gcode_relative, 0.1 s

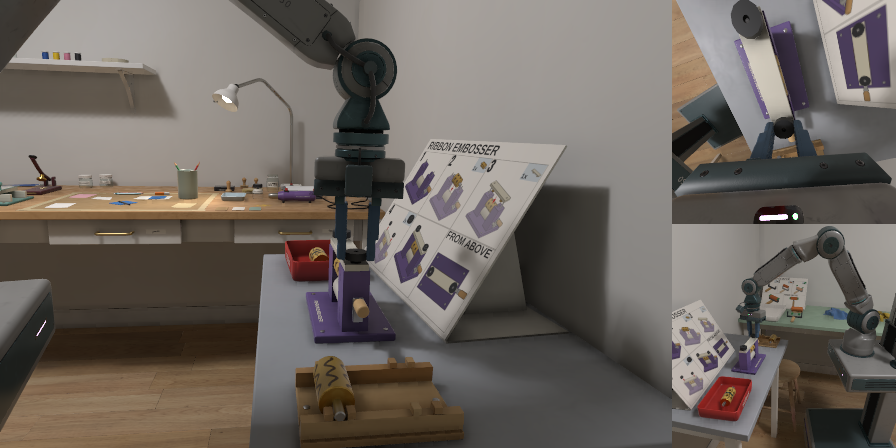R 568 -2 122, -1 0 -100, 91 -41 -1, 27. Camera 339 -537 274, 34 92 -20, 94 -34 3

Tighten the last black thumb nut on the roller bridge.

G91 G1 X0.5 Y-0.8 Z0.0 A-0.1 B0.4 C-2.0 S14.0
